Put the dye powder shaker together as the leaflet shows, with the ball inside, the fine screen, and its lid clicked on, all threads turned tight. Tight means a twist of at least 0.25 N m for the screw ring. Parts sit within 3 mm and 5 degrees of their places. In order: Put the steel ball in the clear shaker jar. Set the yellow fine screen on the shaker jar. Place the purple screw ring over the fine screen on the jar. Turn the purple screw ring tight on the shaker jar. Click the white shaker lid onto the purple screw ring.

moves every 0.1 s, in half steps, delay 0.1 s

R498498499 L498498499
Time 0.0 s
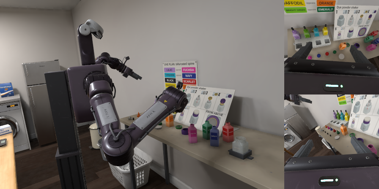C511 R525568500491522597595531501110e470573392 L489544614579561513523491403110e365526613

B500504503
B501513509
B502525518
B502536527
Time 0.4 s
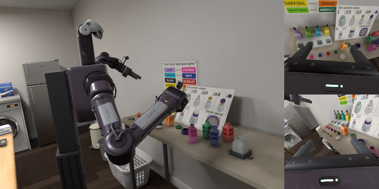C511 R524568504489522597595531503110e471573395 L487543617578561515525491404110e363526615

B502546535
B502553540
B502556542
R497500497 B502556542
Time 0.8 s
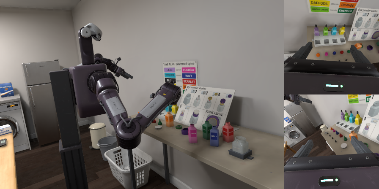C511 R517568538479523595594531514110e476573420 L467544647576561523536491407110e346526627

B503554540
B502548536
L500498496 B502540530
B502530523
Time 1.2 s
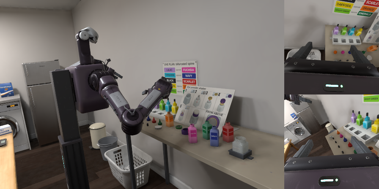C511 R505568572468523592592531525110e479573450 L443544674573561532546490412110e325526641

B501519515
hold
hold
hold
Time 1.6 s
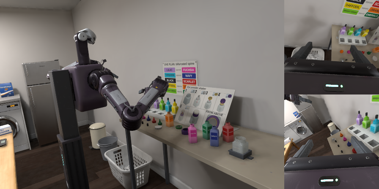C511 R501568582465523591591531528110e479573462 L435544681572561534549490414110e316526645

hold
hold
hold
hold
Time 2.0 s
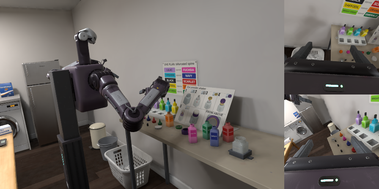C511 R501568581465522591591531528110e479573462 L435544680572561535550491414110e316526645

hold
hold
R488512517495500496460
R474528539488500492460
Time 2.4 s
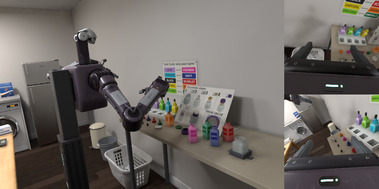C511 R501568582465523591591530528110e479573462 L435544680572561535550491414110e316526645

R461542561479498488460
R454552578474498484500e550514564
R449558584473498481460e549524586
R446560585473498481460e547526600
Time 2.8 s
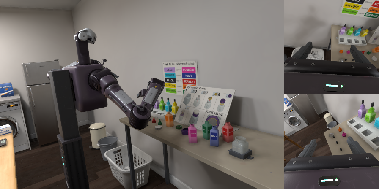C511 R492578597467540585594525525083e487575471 L435544680572561535550491414110e316526645

R446560585471500481464e543524614
R446558585471500482500e537518627
R446556585471498482500e535502628
R449558584471498481500e533484627
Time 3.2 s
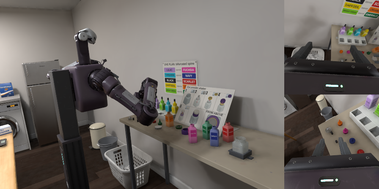C511 R481592616472562574596518521039e496580495 L435544681572561535550491414110e316526645

R450558583473498481500e526472628
R450556581473498481500e516462635
R449556580472498483500e503454640
R451554579472498483500e488448637
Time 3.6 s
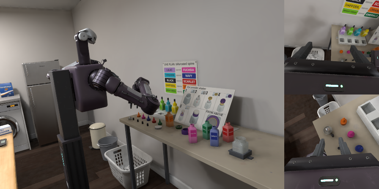C511 R470605635481579558598508520039e502574523 L435544681572561535550491414110e316526645

R458546569476500485500e472456621
R465536554482500487500
R475524535488500492500
R486514522494500495500
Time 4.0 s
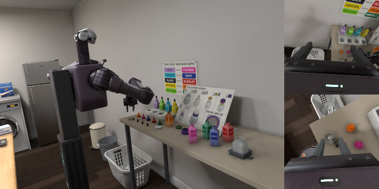C511 R461615650490589544598501521039e496565549 L435544681572561534550491414110e316526645

R492506507497500497500
hold
R499498497
hold
hold
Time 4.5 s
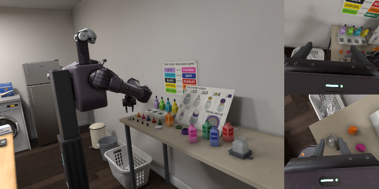C511 R460616652492591541598500520039e493563555 L435544681572561534549491414110e316526645

hold
R497496497
hold
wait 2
R499512497
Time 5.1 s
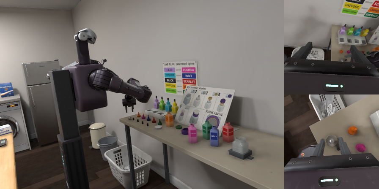C511 R460616652492591542598500520039e493563555 L435544681572561534550491414110e316526645

R498528499
R498538499
R496538498
R496536498
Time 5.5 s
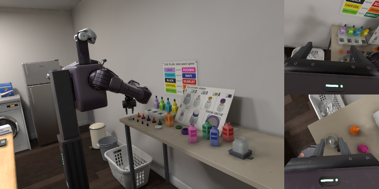C511 R460621652492591542598500520039e493565554 L435544681572561534550491414110e316526645

R498530499
R498522499
R498514499
R497506497
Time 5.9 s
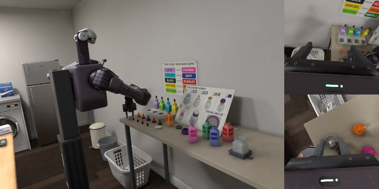C511 R459629652492591541598500520039e492568553 L435544681572561534550491414110e316526645

hold
hold
R501498498500500500476
hold
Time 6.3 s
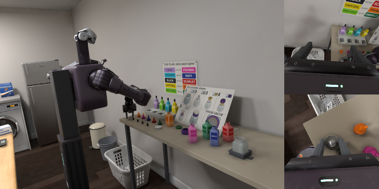C511 R459630652492591542598500520039e491568553 L435544681572561534550491414110e316526645

hold
hold
hold
hold
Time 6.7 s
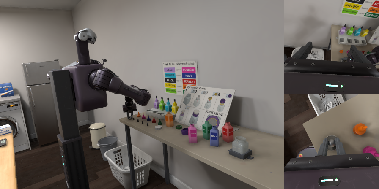C511 R459630653491591541598500520021e491568553 L435544681572561534550491414110e316526645

hold
R499498497500500500492
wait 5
R503472493500502500500
R510448483499506502500
R534442454497516501500
R555446426496524500500e554460458
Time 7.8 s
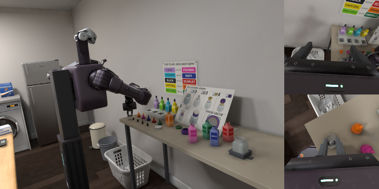C511 R460624651492591541598501518021e493566553 L435544681572561534549491414110e316526645

R570454409493528501500e572430447
R575464402490532502500e572416438
R574468400493532501500e563408430
R574468400493530501500e552400425
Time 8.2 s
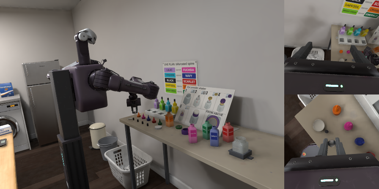C511 R474614633500592538600502497021e507554541 L435544680572561534549491414110e316526645

R574468400492530503500e536402424
R574468400492532503500e525412419
R574468400493532501500e516430417
R575468398493532501500e506438415
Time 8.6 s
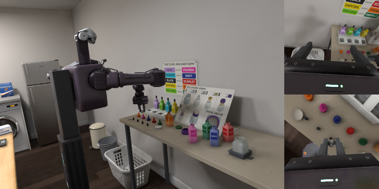C511 R490607612507594533597502474021e516534523 L435544681572561534549491414110e316526644

R574468400493532501500e499452410
R576470400493530501500e492462411
R574476400494530499500e486468410
R574478400496532498500e480482414
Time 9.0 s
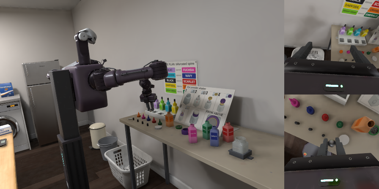C511 R507601590513596526588501452021e516523502 L435544681572561534549491414110e316526644

R575482398496532498500
R577488399497532497500
R577492399500530496500
R577496399501530494500
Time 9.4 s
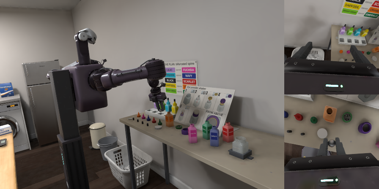C511 R523597568520596520573499432021e510522482 L435544681572561534549491414110e316526645

R577498399501532494500
R577498399501532494500
R574498400501530494500
R574498400501530494500
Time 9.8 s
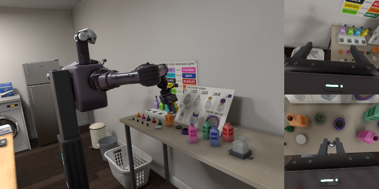C511 R541597546528595515555497417021e501526466 L435544680572561534549491414110e316526645

R574498400501532494500
R574498400501532494500
R576498400501532492500
R574498400501532492500
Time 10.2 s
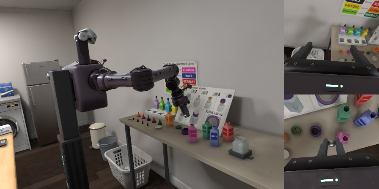C511 R557597524534594508534496406021e494529457 L435544680572561534549491414110e316526645

R574498400501530494500
R574498400501530494500
R574500400501532494500
R572502399501532492500
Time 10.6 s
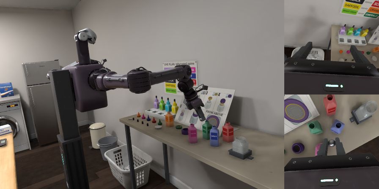C511 R574597502539592501511496401021e490530454 L435544680572561535549491414110e316526645

R572510403502530490500
R569518406502528490500
R561520418502526490500e520496520
R549520435501522492500e521496521
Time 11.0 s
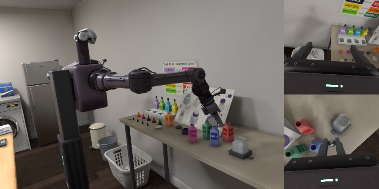C511 R590600480544590493487498401021e492530456 L435544680572561535549491414110e316526645

R535516457501516494500e519500517
R520512476501508494500e512502512
R507504490502504496500
hold
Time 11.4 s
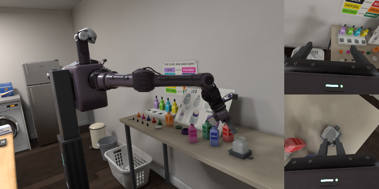C511 R599604468546588488475500403021e495530459 L436544680572561535550491414110e316525644

R497496501
hold
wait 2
R497496503
R496496505
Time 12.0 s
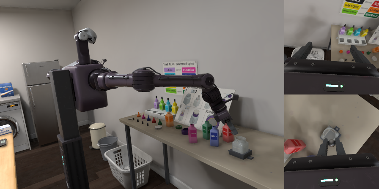C511 R599604468547588488474500403021e495530459 L436544680572561535550491414110e316525644

hold
hold
hold
R513504499
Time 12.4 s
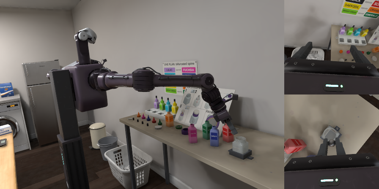C511 R599604469547588488474500403021e495530459 L435544680572561535550491414110e316525644

R527510499
R531514499
R527516499
R516516498
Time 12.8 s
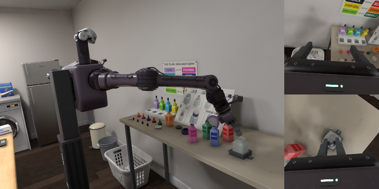C511 R605607468547588488474500403021e500530464 L436544680572561535550491414110e316525645

R504514500500500500540
R498506499500500500540
R496498498498500499540
R496496500498500499540
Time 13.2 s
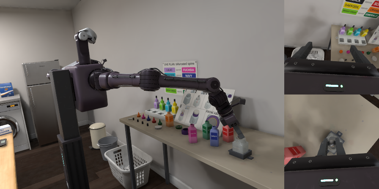C511 R607610468546588488474500403021e502531467 L435544680572561535550491414110e316525644

R497496501501500498540
R497498501500500500540
R496498500500500500527
R497498501
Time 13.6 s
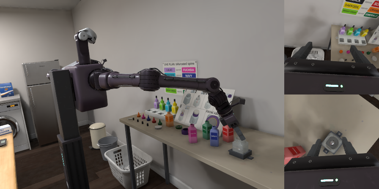C511 R607610468547588488475500403061e502531467 L435544680572561535550491414110e316525644

hold
hold
hold
hold
R491472505500498500500
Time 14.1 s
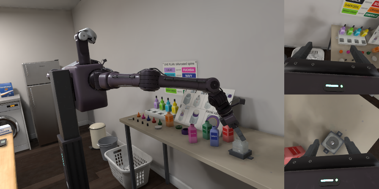C511 R607610468547588488475500403072e502531467 L435544680572561535550491414110e316525644

R484450517500494500500
R460448545501490503500
R435460571500484504500
R421468587498480504500
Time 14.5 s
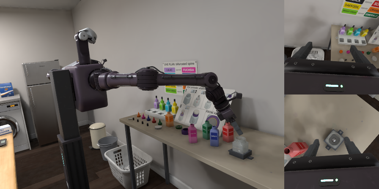C511 R603602473546588490479500402072e499529463 L436544680572561535550491414110e316525644

R419476593498480504500
R418482595500480504500
R418484595500478504500
R418488595501478503500
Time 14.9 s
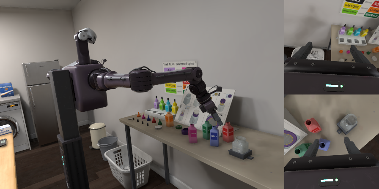C511 R586597492545589496494499400072e492529456 L435544680572561535550491414110e316525645

R415492596501480503500
R415494596501480503500
R417498596500478504500
R417500596500478504500
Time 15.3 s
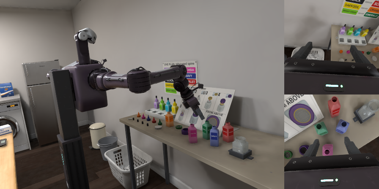C511 R568595513544590503509499400072e490530454 L435544680572561535550491414110e316525645

R416500594501480503500e521488521 Le502500501
R417500592501480503500
R420496589501480503500
R429500580501482503500
